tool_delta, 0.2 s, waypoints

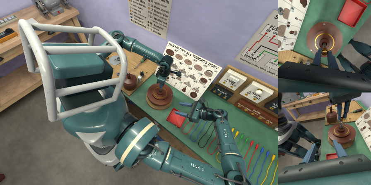R 215 715 321, -74 50 45, 52 1 85, 55. L 130 735 505, 0 100 0, -43 0 -90, 20. Base. Camera 928, -3 85 52, 100 3 0

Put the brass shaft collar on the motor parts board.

L488490488500500494490 B500500500
